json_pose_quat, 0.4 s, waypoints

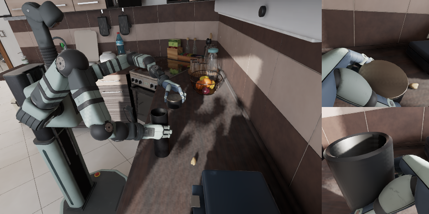R 545 -141 983, 18 83 -53, 98 -20 1, 66, tips 13 -5 105, 18 73 105, 4 75 106, -10 73 102. L 596 5 1037, 3 -82 -58, -100 -5 1, 67, tips 12 0 105, 17 -81 107, 3 -78 105, -11 -77 102. Camera 642 -738 1431, -13 86 -50, 99 11 -7
{"right": {"position": [0.545, -0.141, 0.983], "rotation": [0.301, -0.676, -0.556, -0.379], "gripper": 0.066, "thumb": [0.013, -0.005, 0.105], "index": [0.018, 0.073, 0.105], "middle": [0.004, 0.075, 0.106], "ring": [-0.010, 0.073, 0.102]}, "left": {"position": [0.596, 0.005, 1.037], "rotation": [0.321, 0.643, -0.611, 0.330], "gripper": 0.067, "thumb": [0.012, 0.000, 0.105], "index": [0.017, -0.081, 0.107], "middle": [0.003, -0.078, 0.105], "ring": [-0.011, -0.077, 0.102]}}

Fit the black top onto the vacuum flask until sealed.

{"right": {"rotation": [0.303, -0.677, -0.555, -0.377], "gripper": 0.051, "thumb": [0.012, 0.020, 0.107], "index": [0.017, 0.055, 0.104], "middle": [0.004, 0.066, 0.105], "ring": [-0.010, 0.068, 0.102]}, "left": {"position": [0.564, -0.086, 1.107], "rotation": [0.327, 0.628, -0.627, 0.325], "gripper": 0.052, "thumb": [0.014, -0.027, 0.105], "index": [0.017, -0.068, 0.108], "middle": [0.003, -0.067, 0.104], "ring": [-0.011, -0.075, 0.102]}}
